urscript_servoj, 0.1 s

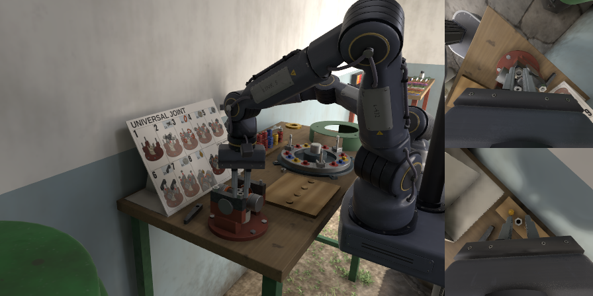R joints 12 73 35 41 -34 52 -43, 748 -125 895, 34 40 -85, 76 -65 0, 26. L joints 66 14 56 114 -37 59 132, 362 343 983, 0 0 -100, 83 56 0, 16. Torso joints 533. Base. Camera -43 1003 1375, 54 -77 -34, -82 -58 1
servoj([0.2160, 1.2744, 0.6161, 0.7189, -0.5922, 0.9092, -0.7520]) # right
rq_move(194) # right
servoj([1.1567, 0.2422, 0.9811, 1.9983, -0.6431, 1.0293, 2.3111]) # left
rq_move(217) # left
set_torso([0.533])
set_base([0.000, 0.000, 0.0000])

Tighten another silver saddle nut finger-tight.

servoj([0.2165, 1.2742, 0.6160, 0.7205, -0.5923, 0.9079, -0.7517]) # right
servoj([1.2208, 0.2697, 1.0665, 1.9983, -0.6776, 1.0531, 1.7943]) # left
rq_move(234) # left
set_base([0.000, 0.000, -0.0001])
